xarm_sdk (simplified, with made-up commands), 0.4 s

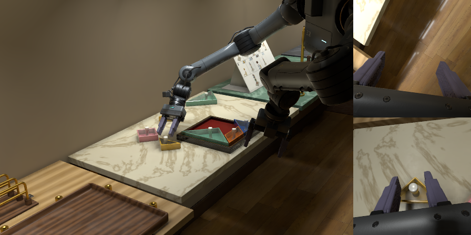R 571 -331 72, 41 69 -60, 86 -51 0, 44. L 280 133 199, 15 -35 -93, -92 30 -26, 94. Base. Camera 591 1323 770, -4 -93 -36, -100 6 -4
right.set_servo_cartesian([571.2, -330.6, 71.8, -179.8, -53.3, 59.3])
right.set_gripper_position(400)
left.set_servo_cartesian([280.4, 133.2, 199.0, -164.1, -15.7, -112.7])
left.set_gripper_position(850)
base.move(0.0, 0.0, 0.0)

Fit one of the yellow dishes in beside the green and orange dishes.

right.set_servo_cartesian([573.5, -327.3, 53.0, -179.8, -53.3, 59.5])
right.set_gripper_position(38)
left.set_servo_cartesian([280.6, 132.9, 199.1, -164.0, -15.7, -112.7])
base.move(0.1, 0.1, 0.0)
